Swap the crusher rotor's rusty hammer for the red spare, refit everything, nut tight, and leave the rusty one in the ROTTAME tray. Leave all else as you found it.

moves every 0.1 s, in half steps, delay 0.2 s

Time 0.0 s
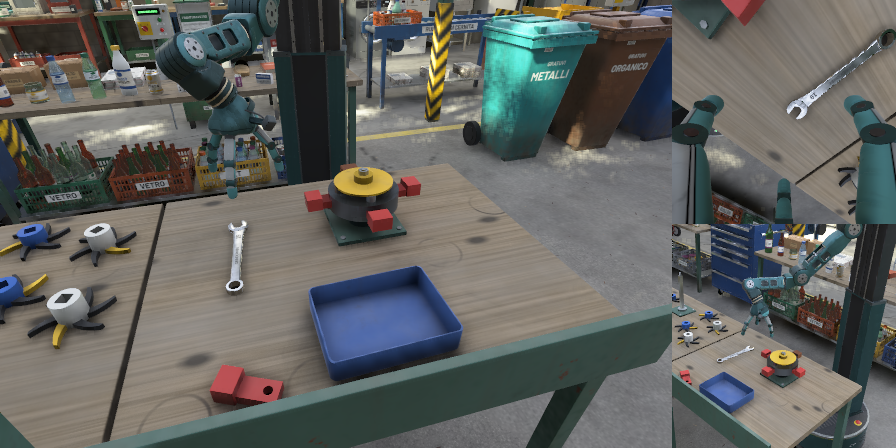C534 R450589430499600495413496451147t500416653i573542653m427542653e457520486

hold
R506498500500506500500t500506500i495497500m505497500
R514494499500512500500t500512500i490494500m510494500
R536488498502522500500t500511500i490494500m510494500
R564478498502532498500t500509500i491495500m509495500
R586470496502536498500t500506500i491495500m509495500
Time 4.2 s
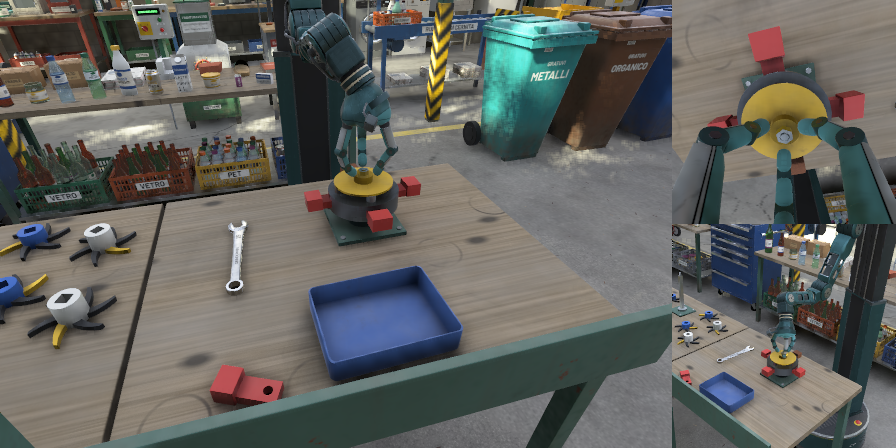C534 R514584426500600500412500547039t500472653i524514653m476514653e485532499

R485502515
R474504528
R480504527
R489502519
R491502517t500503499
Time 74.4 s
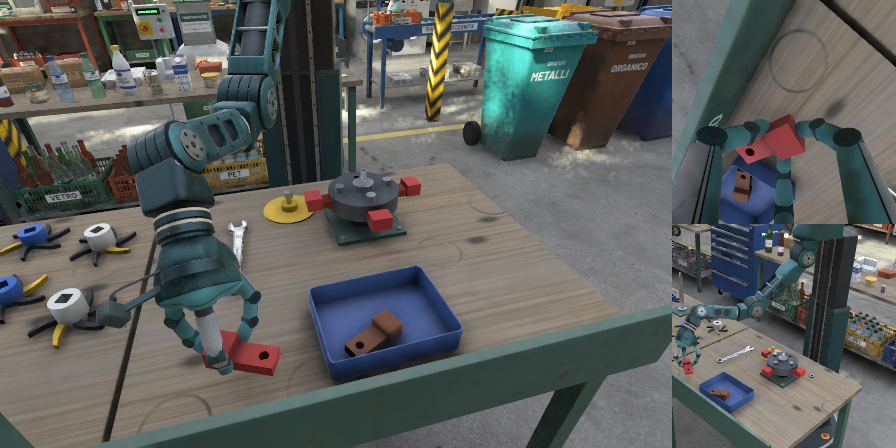C534 R463598328508599489468513594037t500471652i520512651m475514652e463548418

R500492506498500498500 B442500499
B437500500
B435500500
B434500499
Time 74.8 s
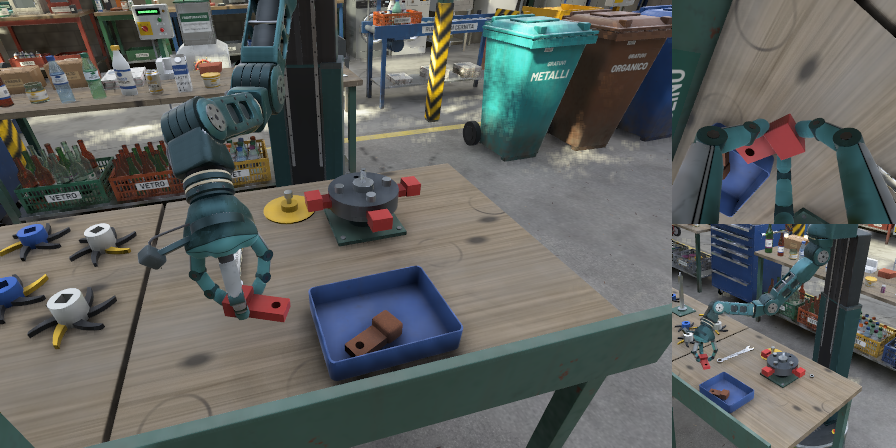C534 R465597351508599489469513594037t500471652i520512651m475514652e464548439

B436500499
B440500499
B445500500
B453500500
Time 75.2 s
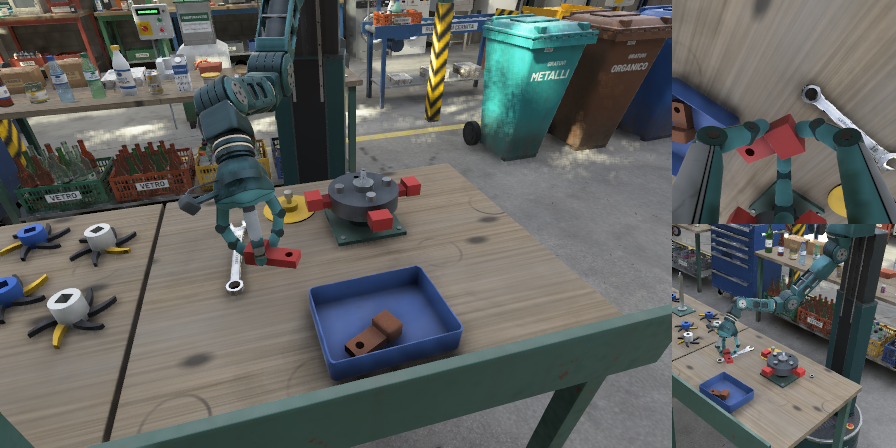C534 R466597380508599488469514594037t500471652i520512651m475514652e466548468

B462500500
B473500499
B484500500
hold
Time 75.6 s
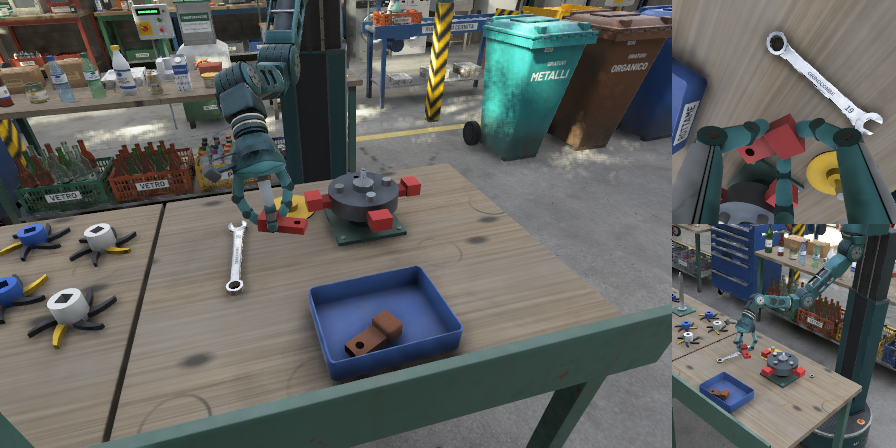C534 R468597401508599488469514594037t500471652i520512651m475514652e468548489

hold
hold
hold
hold
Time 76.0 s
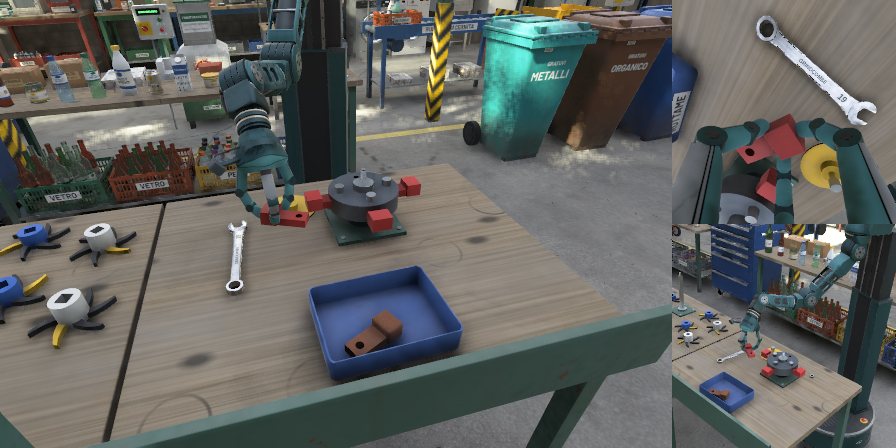C534 R468597405508599488469514594037t500471652i520512651m475514652e468548493

R496492506497490512500
R490492505496476526500
R488490503495464538500
R486482501491454549500
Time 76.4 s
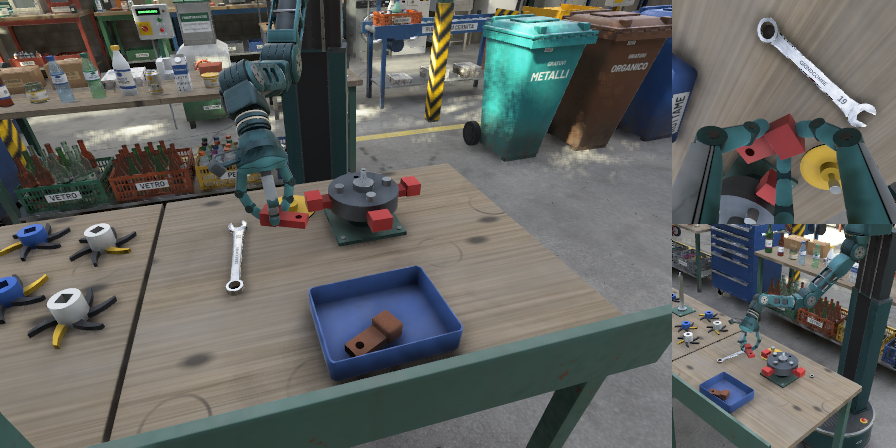C534 R468597405505599488466513593037t500471652i520512651m475514652e469548493

R486474499492448555500
R490470497492446557500
R493466492492446555500
R499462490494446555500
